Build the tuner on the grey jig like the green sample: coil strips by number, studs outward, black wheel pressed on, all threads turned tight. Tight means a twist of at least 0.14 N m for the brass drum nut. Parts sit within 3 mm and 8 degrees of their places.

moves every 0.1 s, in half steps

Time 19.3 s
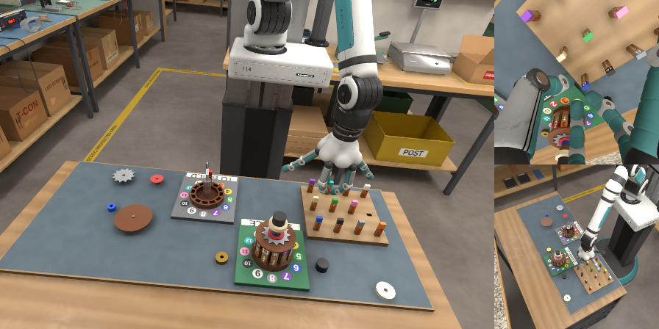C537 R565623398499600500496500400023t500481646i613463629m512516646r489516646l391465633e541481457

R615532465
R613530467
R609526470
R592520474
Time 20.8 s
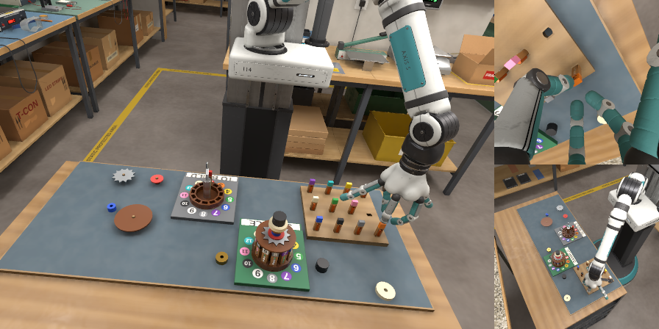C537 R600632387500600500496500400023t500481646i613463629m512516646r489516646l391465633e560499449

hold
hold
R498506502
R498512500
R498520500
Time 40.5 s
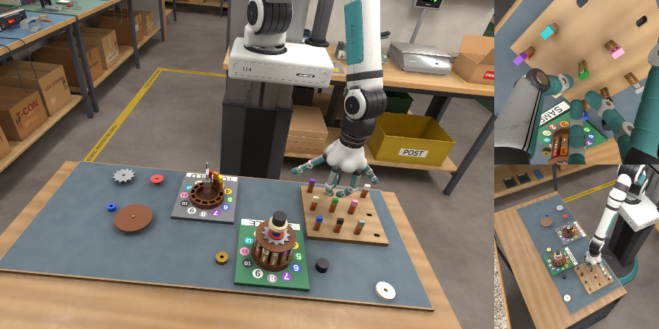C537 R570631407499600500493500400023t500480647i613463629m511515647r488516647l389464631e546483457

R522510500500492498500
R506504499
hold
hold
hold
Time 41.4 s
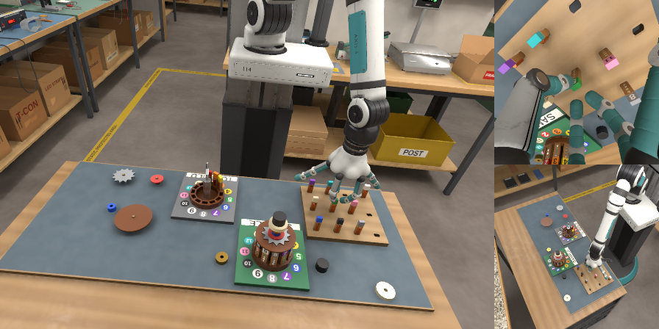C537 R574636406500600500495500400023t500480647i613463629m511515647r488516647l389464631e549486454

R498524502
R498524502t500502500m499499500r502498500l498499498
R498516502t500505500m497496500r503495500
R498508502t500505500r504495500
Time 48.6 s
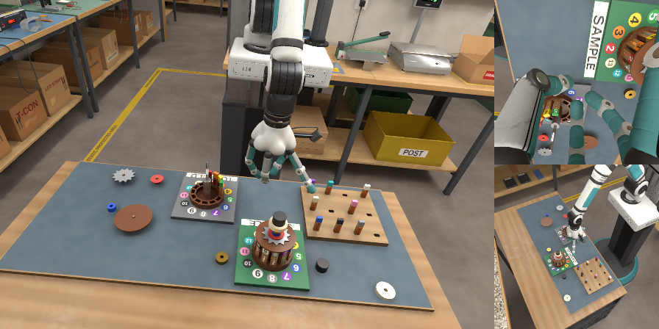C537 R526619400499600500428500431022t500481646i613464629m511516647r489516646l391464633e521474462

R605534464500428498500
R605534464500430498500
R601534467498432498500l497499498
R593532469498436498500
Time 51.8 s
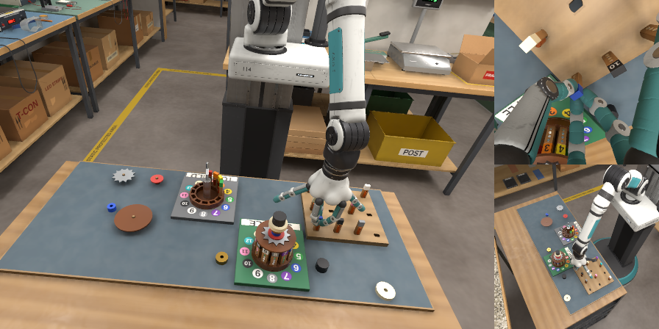C537 R559641388500600500496500400008t500488648i613464629m507509649r493510648l387463629e541494444

Rt500511493i496501504m493490493r506492494l506502505
Rt500515491i493502506m492489492r508490493
R498494502t500514492i493502506l506502505
R496476502i494502505l506502505
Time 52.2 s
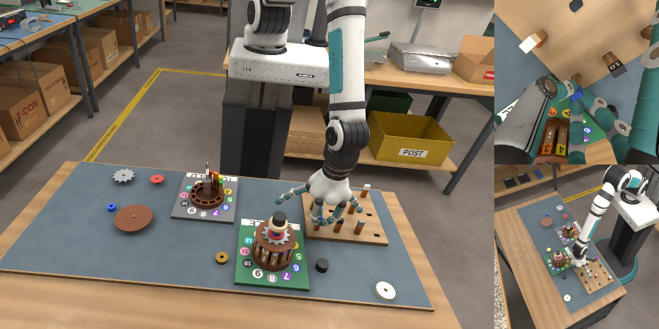C537 R559641388500600500496500400006t500489647i607465634m506508647r493509647l393465634e541494444

R494454503500502500500i494502505l506502505
R485442506500512500500i494502505l506502504
R471442509500526500500l506502504
R447446516500546500500l506502504
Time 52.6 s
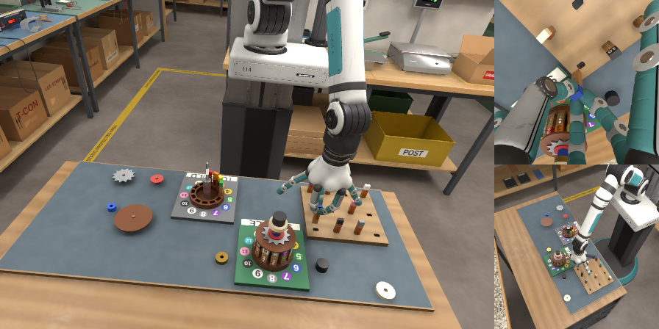C537 R557632389500600500490500401006t500489647i601467639m506508647r493509647l399467639e538487449

R426448522502564500500l507502504
R410452526502578500500
R402456527500584500500
R399462529500588500500l504502502
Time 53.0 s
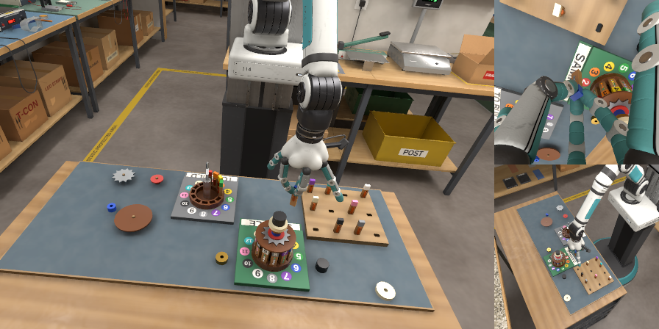C537 R538620394500600500437500423006t500489647i600468640m506508647r493509647l407469643e528478457

R399464529500590500500
R399470529500590502500
R399476529502588502500
R399482531502588500500
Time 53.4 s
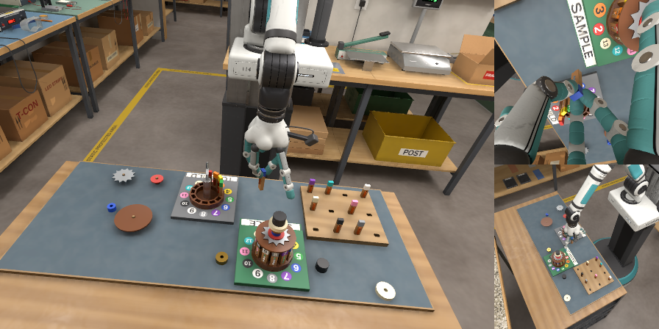C537 R517614400500600500402500479006t500489647i600468640m506508647r493509647l409471645e518472464

R401488529500588500500
R409500528500582502500
R418512523500572502500
R440528519500554502500
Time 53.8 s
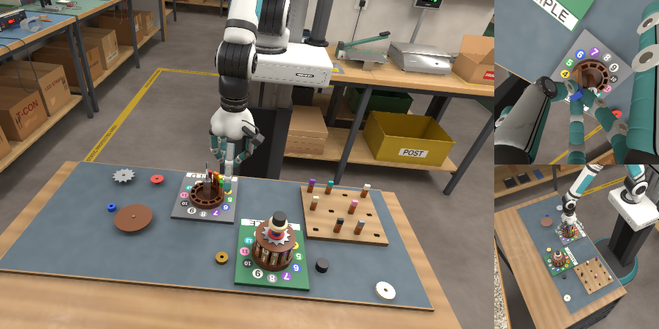C537 R499613405501600500405501533006t500489647i600468640m506508647r493509647l409471645e510471467

R461542512500534502500
R481558508500516502500
R492568505
R498562502
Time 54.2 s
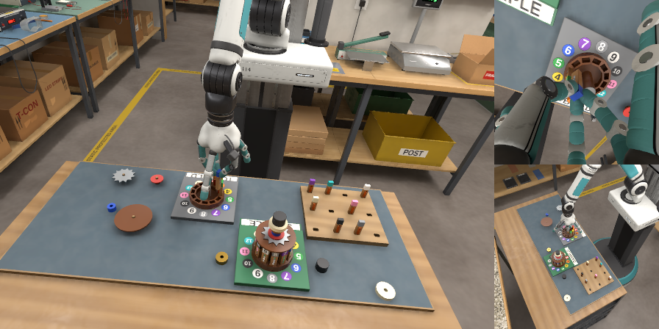C537 R492626407500600500415500553006t500489647i600468640m506508647r493509647l410471645e505477459

R500546502
R500524502
hold
hold
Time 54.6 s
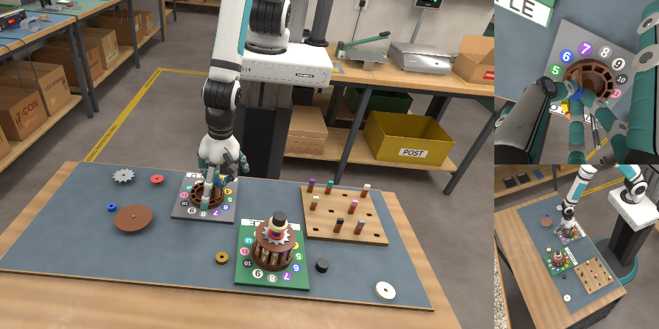C537 R492633407500600500415500553006t500489647i600468640m506508647r493509647l410471645e504481455

hold
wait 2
R500500502
hold
hold
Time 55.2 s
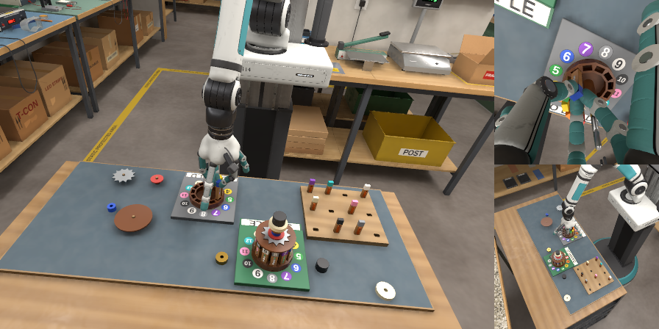C537 R492633407500600500415500553006t500489647i600468640m506508647r493509647l410471645e504481455

hold
R500498502500504500500
R500500502500510500500
R500502502500510500500
R500504504
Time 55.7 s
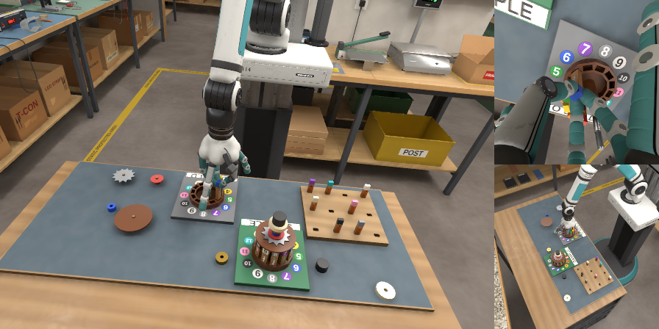C537 R492633407500600500418500557006t500489647i600468640m506508647r493509647l410471645e504481454

R500504502
R500506502
R498506502m494489493l502500501
R498506502
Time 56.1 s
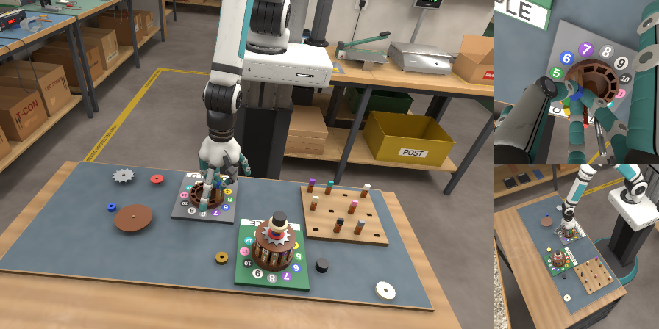C537 R492635407500600500418500557006t500489647i600468640m506508647r493509647l410471645e504482453

R498506502
R500508502
R500508502
R500506502
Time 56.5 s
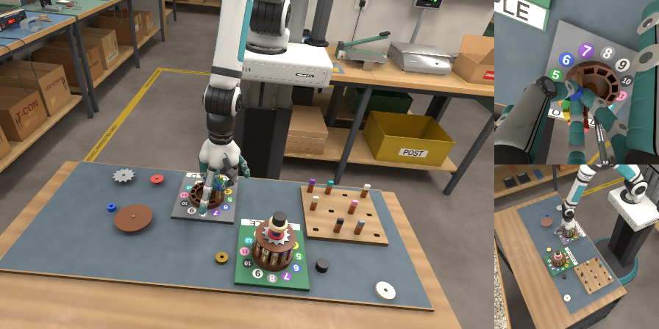C537 R492636407500600500418500557006t500489647i600468640m506508647r494509647l411471645e504483452

R498504502t500507496m497494497r503495497
R498502502t500501500m500499500r500499500
R498502502t500499500m500501500r500501500
Rm500501500r500501500
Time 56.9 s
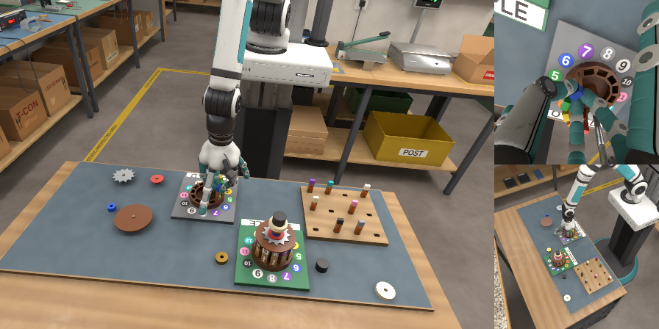C537 R492637407500600500418500557008t500488647i600468640m507509648r493510647l411471645e504484452

Rt500499499m501501499r500501499
Rr499501499
R500498502t500495499i501500499m503504499r497503499l498499499
R500496502t500492500i507498495m504506500r496505500l487496493
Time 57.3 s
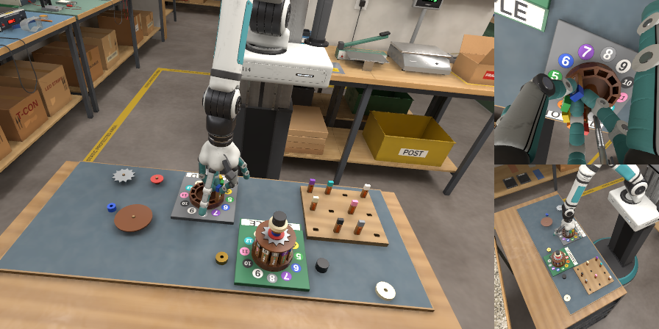C537 R492638407500600500418500557011t500486646i600468640m508510647r492511646l411471645e504484452

R500478502t500494500i508497494l485495491
R498456502i508497493m502503500l486496491
R498434502i506498495r499501500l489497492
R500422502t500501500l490497492
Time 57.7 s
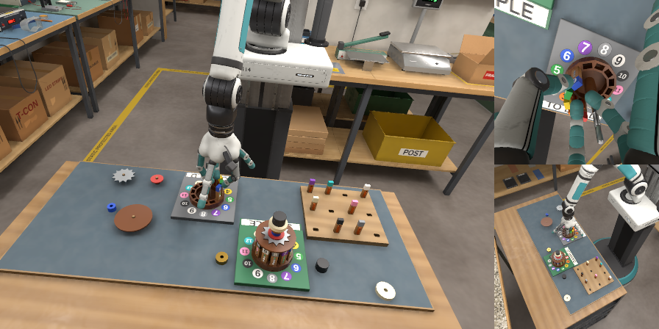C537 R492629407500600500418500557023t500480646i607465635m511515647r489516646l395466636e505479457

R504424502500498500500
R509436505500492500500i504499496l496498496
R527454509502474500500i503499497l498499498
R550472515502454500500i503499497
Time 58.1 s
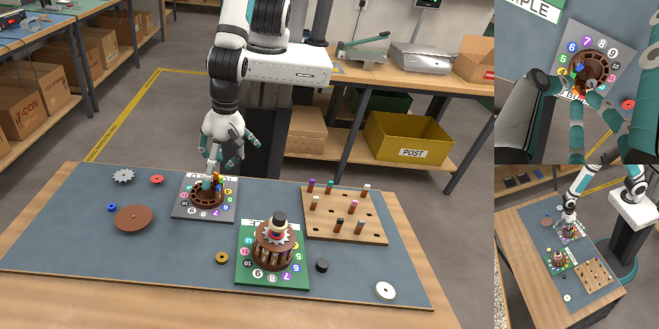C537 R495616408500600500413500550022t500481646i610464632m511515647r489516646l388463630e509471467

R575492522500432500500l499500499
R594504528500414498500i504499496
R604514533500406498500i503499497
R608522532500402498500
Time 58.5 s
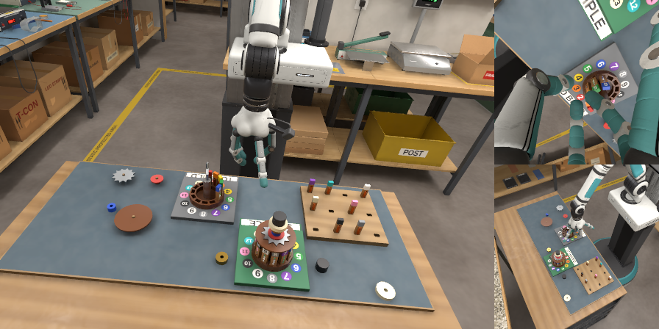C537 R514616413500600500400500493022t500481646i611464631m511515647r489516646l388463629e517469470

R608528532500400500500
R608532532500400500500
R608534534502400498500
R608536532502402498500
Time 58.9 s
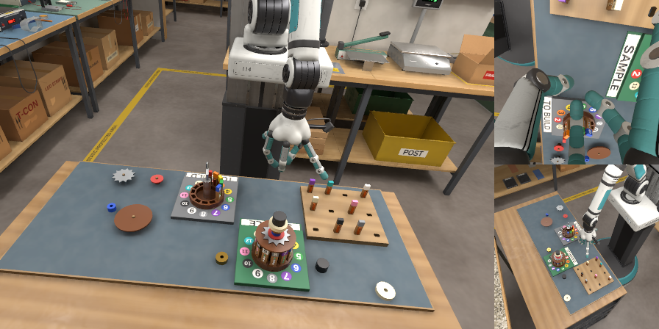C537 R538623419499600500432499427022t500481646i611464631m511515647r489516646l387463629e528471467

R602534531500408498500
R592532528500416498500
R569528522500434498500
R546522513500456498500
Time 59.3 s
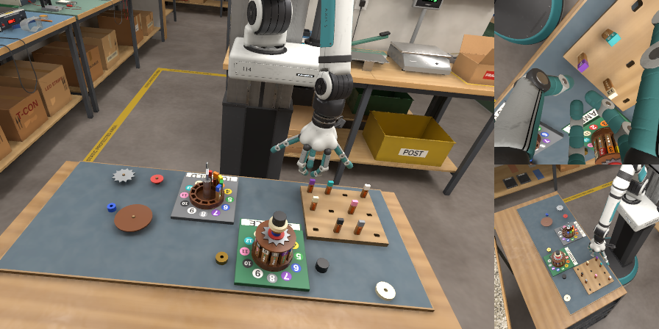C537 R557630425499600500486500401022t500481646i611464631m511515647r489516646l387463629e540475464

R523516507500478498500
R506510503500492498500
R500504502
hold
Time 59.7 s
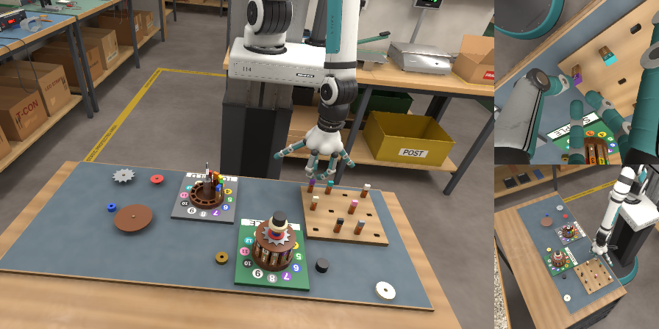C537 R560633425499600500497500400022t500481646i611464631m511515647r489516646l387463629e543477463

R498500502
hold
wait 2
R498504502
R498512500
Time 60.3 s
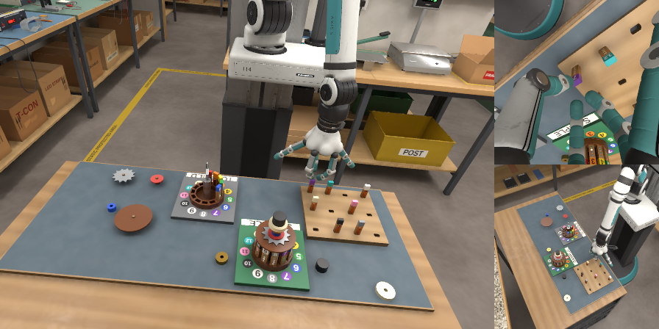C537 R560633425500600500497500400022t500481646i611464631m511515647r489516646l387463629e543477462

R498520500
R498524502
R498526502
R498522502t500501500i501499498m499499500r501499500
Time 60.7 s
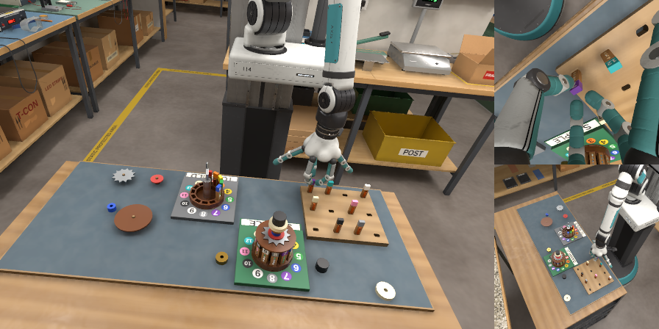C537 R560639425500600500496500400022t500481646i611464631m511515647r489516646l387463629e545481459

R498516502t500504500m497496500r502496500
R498508502t500504500
Rt500504500m497496500r503496500
Rt500504500m497495500r503496500
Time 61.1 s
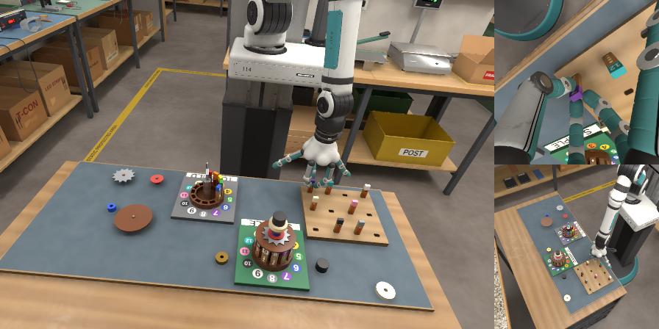C537 R560641425500600500496500400014t500485646i609464633m509512647r490512647l387463629e546483457

Rt500504500i504499496m497496500r503496500
Rt500504500m496495499r503496500
Rt500499500m499499499
Rt500505497i504499497m496496497r503496497l501500501
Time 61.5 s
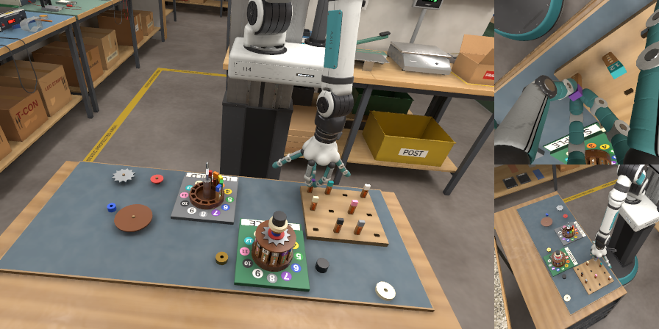C537 R560641425500600500496500400008t500487647i609464633m507509648r492510647l387463629e546482457

Rt500510494i501500499m494492494r505493494l505502504
Rt500514492i497501503m492490493r507491493l506502505
R498494500i494502505m493490493l506502505
R498476500i494502505l506502505
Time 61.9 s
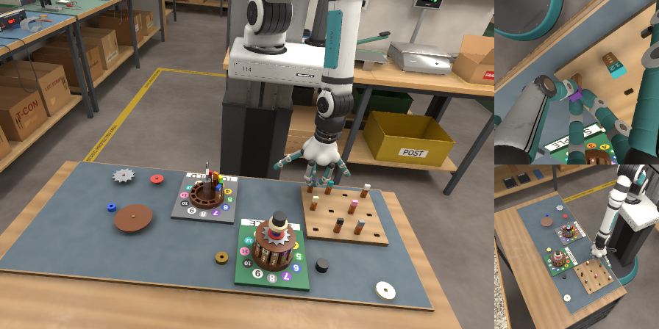C537 R560641425500600500497500400006t500488646i607465634m506508647r493509646l393465633e545482457

R494456501500502500500i494502505l506502505
R486446500500512498500i494502505m493490493l506502504
R471444495502528500500l506502504
R450448487500550500500i498501502l506502504
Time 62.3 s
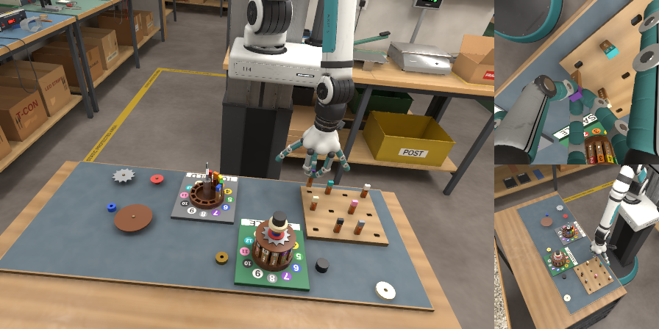C537 R559632425500600500490500400006t500488646i601467639m506508647r493509646l399467638e540475464

R433452479500568500500l507502504
R417456477500584500500l507502504
R409458474500594500500l507502504
R407462474500596500500
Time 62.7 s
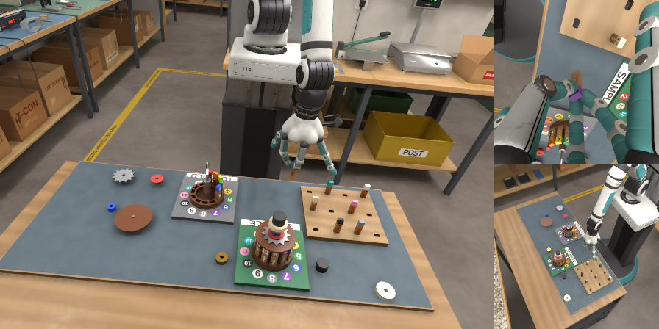C537 R544622420500600500440500420006t500488646i598468641m506508647r493509646l406470643e529470469

R406466472500596502500
R406470472500596502500
R406472472500596502500
R407476474500596502500
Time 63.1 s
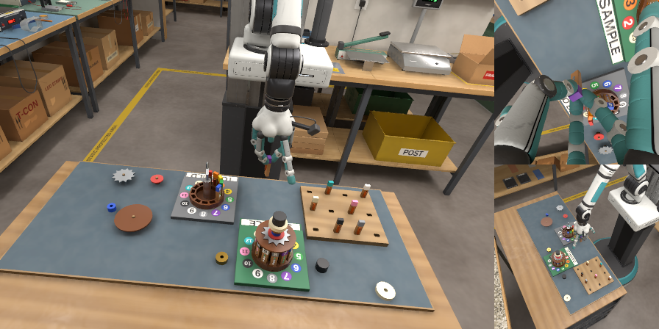C537 R521615413501600500401501488006t500488646i598468641m506508647r493509646l410471645e520468471

R407482474500596502500
R407488474500596500500
R409494474500594500500m494489493l501500500
R415504475500588502500
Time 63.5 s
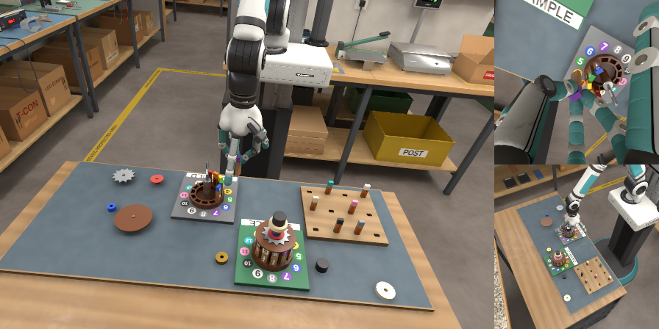C537 R502612407501600500417501556006t500488646i598468641m506508647r493509646l410471645e512469469

R423516478500580502500
R444530484500558502500
R465544492498536502500
R484560498498518502500
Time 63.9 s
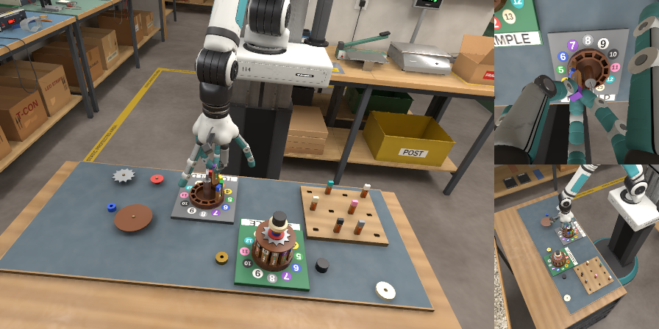C537 R489619403501600500450500587006t500488646i598468641m506508647r494509646l411471645e505475463

R494568501
R498562502
R500546502
R500524502
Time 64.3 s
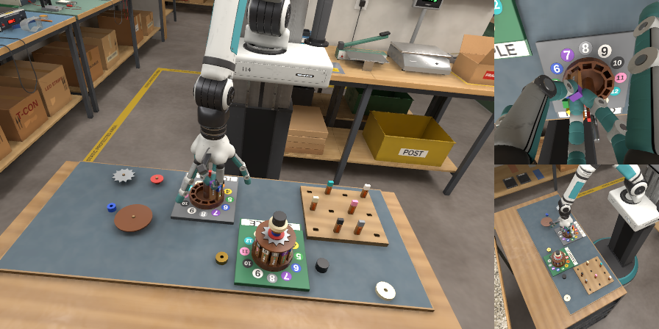C537 R488632403500600500453500588006t500488646i598468641m506508647r494509646l411471645e503482454

hold
hold
hold
R500498502500502500500
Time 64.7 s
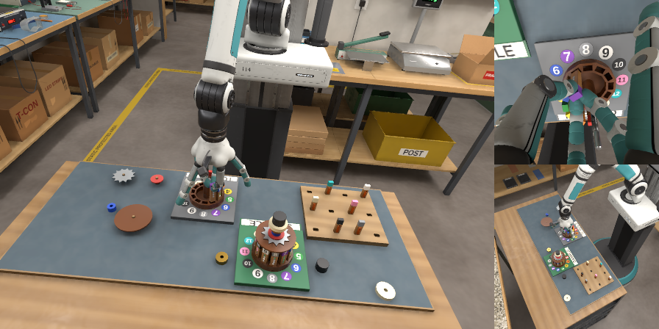C537 R488633403500600500453500588006t500488646i598468641m506508647r494509646l411471645e503482453

R498498502500504500500
R498500502500506500500
R498502502
R500504502
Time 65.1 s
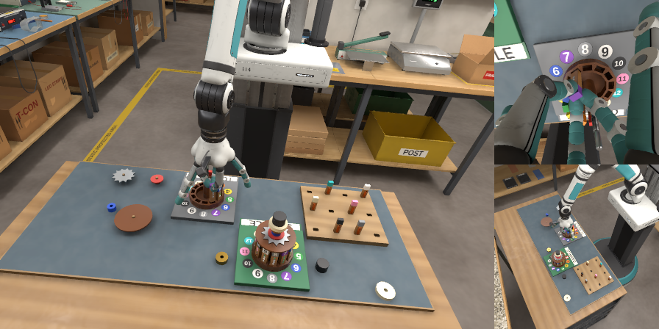C537 R488633403500600500455500590006t500488646i598468641m506508647r494509646l411471645e502483453

R500506502
R500506502
R498506502
R498506502
